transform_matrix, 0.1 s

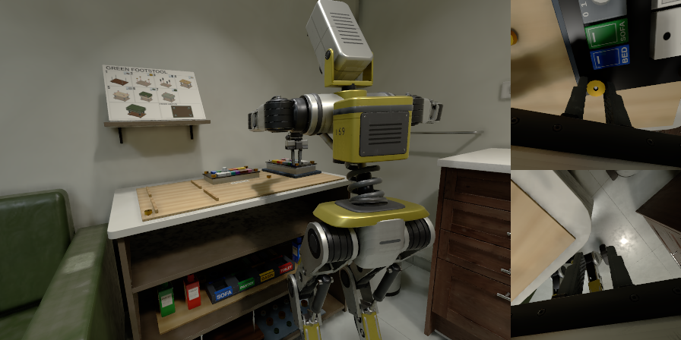R 407 -272 927, 0 0 -100, -19 -98 0, 31. L 516 -3 887, 0 1 -100, -2 -100 -1, 24. Base. Camera -634 421 1075, 97 -17 -18, -18 -98 -4
right matrix: 0.981 -0.192 -0.003 0.407 -0.192 -0.981 -0.003 -0.272 -0.002 0.004 -1.000 0.927; gripper: 0.031
left matrix: 1.000 -0.018 0.000 0.516 -0.018 -1.000 0.006 -0.003 0.000 -0.006 -1.000 0.887; gripper: 0.024
base: 0.000 0.000 0.000

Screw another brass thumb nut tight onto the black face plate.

left matrix: 0.870 -0.493 -0.005 0.516 -0.493 -0.870 0.005 -0.003 -0.007 -0.002 -1.000 0.887; gripper: 0.000
